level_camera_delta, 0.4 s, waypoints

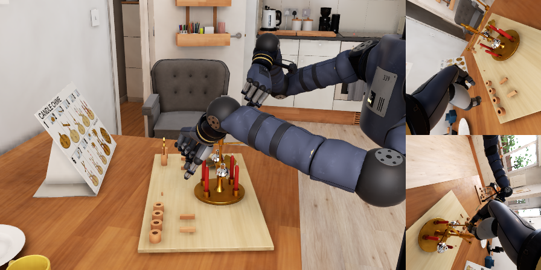R 136 323 1068, -45 88 -12, 13 -6 -99, 0, tips 15 39 124, 16 54 125, 7 45 62, -10 43 56, -22 41 50. L -32 407 859, -43 90 3, 7 7 -100, 19, tips 15 -23 125, 15 -70 126, 7 -43 74, -10 -40 66, -21 -39 60. Base. Camera 592, 0 35 94, 100 -1 0

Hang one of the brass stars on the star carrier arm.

R500509501t501508497i501492497m500500500r500500500l500500500 L500500500500500500499t500500500i500500500m500500500r500500500l500500500 B500500500
